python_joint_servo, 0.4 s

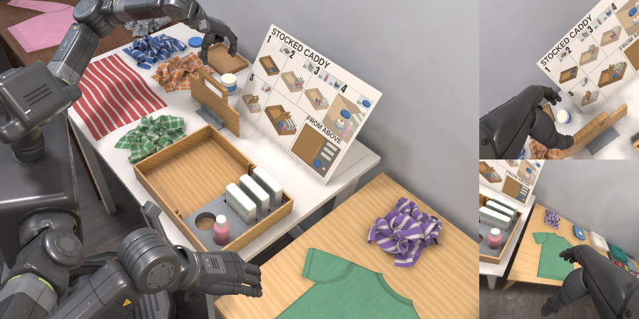R joints 48 118 -8 119 113 -71 23, 359 -402 1077, 0 0 -100, 100 0 0, 96, tips 15 -12 123, 21 106 124, 4 106 125, -13 107 122, -28 104 102. L joints 130 51 -92 93 80 -89 53, 568 284 1072, 0 0 -100, -97 -22 1, 74, tips 15 -2 124, 24 -91 125, 6 -92 126, -10 -41 66, -21 -39 59. Torso joints 176. Base. Camera 281 -717 1805, 22 62 -76, 94 -33 1
right.servo_j([0.829, 2.067, -0.134, 2.075, 1.968, -1.240, 0.401])
right.gripper.move(0.096)
right.move_thumb(0.015, -0.012, 0.123)
right.move_index(0.021, 0.106, 0.124)
right.move_middle(0.004, 0.106, 0.125)
right.move_ring(-0.013, 0.107, 0.122)
right.move_little(-0.028, 0.104, 0.102)
left.servo_j([2.270, 0.887, -1.608, 1.622, 1.403, -1.547, 0.933])
left.gripper.move(0.074)
left.move_thumb(0.015, -0.002, 0.124)
left.move_index(0.024, -0.091, 0.125)
left.move_middle(0.006, -0.092, 0.126)
left.move_ring(-0.010, -0.041, 0.066)
left.move_little(-0.021, -0.039, 0.059)
torso.move(0.176)
base.move(0.000, 0.000, 0.000)

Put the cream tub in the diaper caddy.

right.servo_j([0.830, 2.069, -0.130, 2.072, 1.972, -1.243, 0.399])
left.servo_j([2.238, 0.892, -1.657, 1.406, 1.353, -1.475, 0.819])
left.gripper.move(0.075)
torso.move(0.175)
